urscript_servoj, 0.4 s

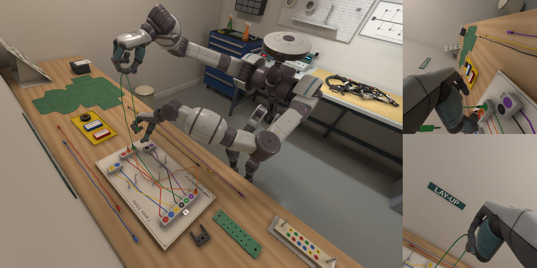R joints 140 49 -77 89 -119 69 -138, 912 -276 461, 42 0 -91, 91 1 42, 0, tips 24 50 134, 28 64 135, 9 55 78. L joints 112 4 -73 72 61 -50 -34, 894 -291 119, 62 -4 -79, 0 100 -5, 31, tips 23 -18 146, 25 -84 135, 9 -54 93. Torso joints 356. Base. Camera 1207 352 777, -59 -45 -67, -68 72 11
servoj([2.4475, 0.8492, -1.3408, 1.5486, -2.0699, 1.2055, -2.4157]) # right
rq_move(255) # right
set_thumb([0.024, 0.050, 0.134]) # right
set_index([0.028, 0.064, 0.135]) # right
set_middle([0.009, 0.055, 0.078]) # right
servoj([1.9474, 0.0730, -1.2694, 1.2625, 1.0661, -0.8734, -0.5889]) # left
rq_move(189) # left
set_thumb([0.023, -0.018, 0.146]) # left
set_index([0.025, -0.084, 0.135]) # left
set_middle([0.009, -0.054, 0.093]) # left
set_torso([0.356])
set_base([0.000, 0.000, 0.0000])

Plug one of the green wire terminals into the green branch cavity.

rq_move(254) # right
set_thumb([0.028, 0.071, 0.120]) # right
set_index([0.033, 0.045, 0.121]) # right
set_middle([0.009, 0.056, 0.078]) # right
servoj([1.9439, 0.0720, -1.2696, 1.2562, 1.0669, -0.8687, -0.5955]) # left
rq_move(225) # left
set_thumb([0.024, -0.034, 0.133]) # left
set_index([0.025, -0.080, 0.135]) # left
set_base([0.000, 0.000, 0.0001])
